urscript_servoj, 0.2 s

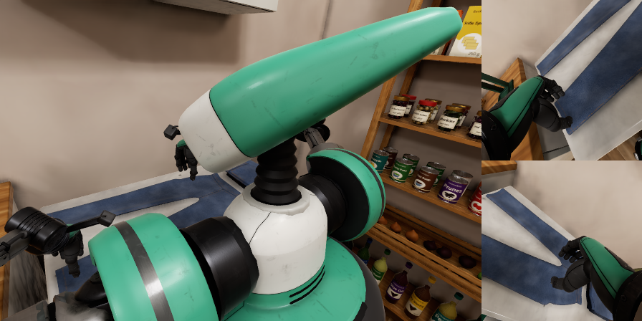R joints 114 42 -85 126 -108 92 -97, 436 -56 1062, 1 0 -100, 100 0 1, 49, tips 15 16 124, 21 79 125, 4 80 125, -12 79 122, -27 83 109. L joints 67 94 -66 140 60 -55 45, 405 262 921, 0 0 -100, -98 19 0, 50, tips 15 -15 124, 21 -79 126, 4 -81 125, -12 -79 122, -28 -84 109. Torso joints 230. Base. Camera -138 250 1420, 67 -60 -44, -64 -76 8
servoj([1.9938, 0.7247, -1.4824, 2.1959, -1.8883, 1.6040, -1.6898]) # right
rq_move(126) # right
set_thumb([0.015, 0.016, 0.124]) # right
set_index([0.021, 0.079, 0.125]) # right
set_middle([0.004, 0.080, 0.125]) # right
set_ring([-0.012, 0.079, 0.122]) # right
set_little([-0.027, 0.083, 0.109]) # right
servoj([1.1681, 1.6446, -1.1552, 2.4518, 1.0525, -0.9625, 0.7924]) # left
rq_move(123) # left
set_thumb([0.015, -0.015, 0.124]) # left
set_index([0.021, -0.079, 0.126]) # left
set_middle([0.004, -0.081, 0.125]) # left
set_ring([-0.012, -0.079, 0.122]) # left
set_little([-0.028, -0.084, 0.109]) # left
set_torso([0.230])
set_base([0.000, 0.000, 0.0000])

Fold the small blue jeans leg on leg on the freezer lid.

servoj([1.9610, 0.8545, -1.4987, 2.2639, -1.9218, 1.5636, -1.7428]) # right
rq_move(163) # right
set_thumb([0.016, 0.023, 0.123]) # right
set_index([0.021, 0.074, 0.125]) # right
set_middle([0.004, 0.076, 0.125]) # right
set_ring([-0.012, 0.077, 0.122]) # right
set_little([-0.028, 0.079, 0.109]) # right
servoj([1.1641, 1.6451, -1.1583, 2.4552, 1.0435, -0.9606, 0.7982]) # left
rq_move(144) # left
set_thumb([0.015, -0.023, 0.123]) # left
set_index([0.021, -0.074, 0.125]) # left
set_middle([0.004, -0.077, 0.125]) # left
set_ring([-0.012, -0.077, 0.122]) # left
set_little([-0.027, -0.079, 0.109]) # left
